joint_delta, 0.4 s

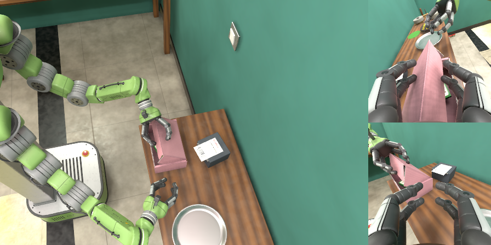R joints 49 25 24 64 124 -133 68, 577 -405 929, 61 72 -34, 76 -64 0, 24, tips 18 -20 147, 18 20 146, -18 19 146, -18 -20 146. L joints -21 20 24 76 77 -92 46, 588 -200 929, 20 -88 -44, -93 -3 -37, 53, tips 18 34 147, 18 -35 146, -18 -35 147, -18 33 146. Torso joints 584. Base. Camera 495 -744 2104, 16 45 -88, 97 -24 5

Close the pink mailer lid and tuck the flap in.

R499499501502496502501501i500500500 L500497494500503502477500t500501500i500499500m500510499r500499501 B500500500
